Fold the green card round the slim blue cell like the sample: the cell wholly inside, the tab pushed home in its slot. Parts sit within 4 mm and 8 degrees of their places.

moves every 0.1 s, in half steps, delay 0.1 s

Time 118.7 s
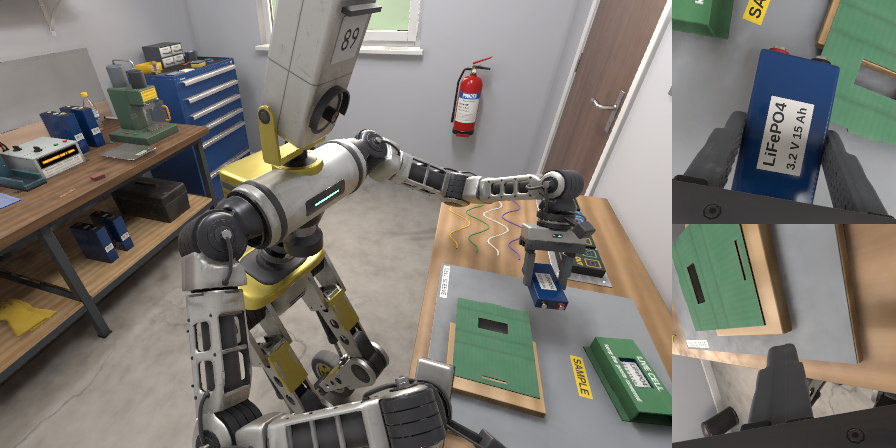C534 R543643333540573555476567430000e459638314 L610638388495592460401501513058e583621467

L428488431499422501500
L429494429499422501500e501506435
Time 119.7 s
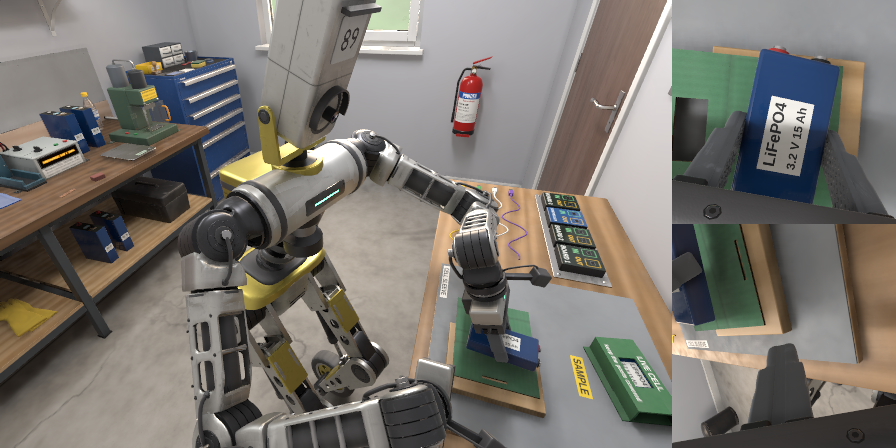C534 R543643333540573555476567430000e459638314 L576643354538591484461500408058e581613427

L489502491e497484483
Le500492494
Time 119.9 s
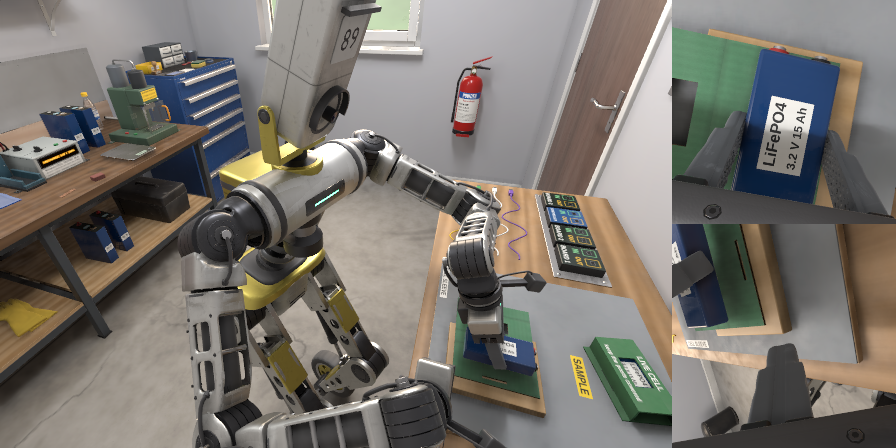C534 R543643333540573555476567430000e459638314 L574644352538591486466500406058e581612424

L501498501500500500500
L501498501
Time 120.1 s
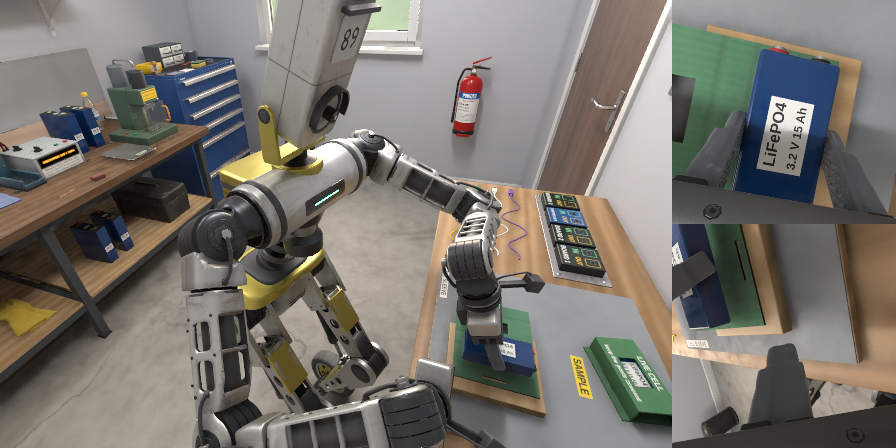C534 R543643333540573555476567430000e459638314 L574644353538591486466500406058e581611425

L500500500
L500514500e503496503
L501528501e507490507
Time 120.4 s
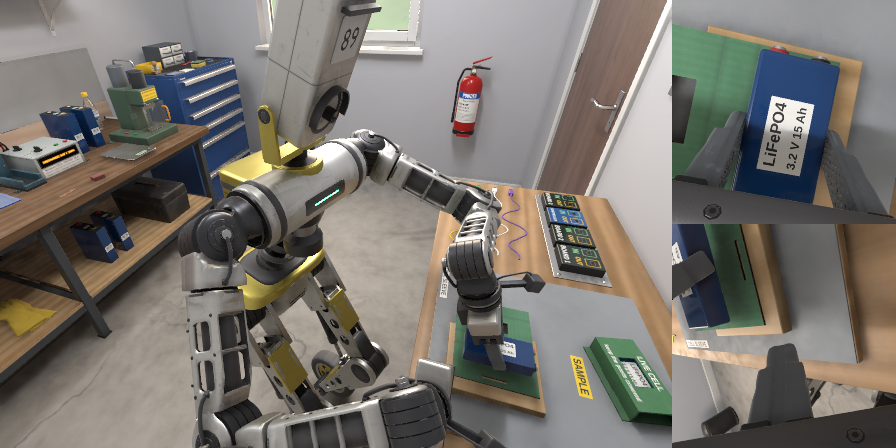C534 R543643333540573555476567430000e459638314 L574644352538591486466499406058e581611425

L503532503e508486506
L500528503e508484506
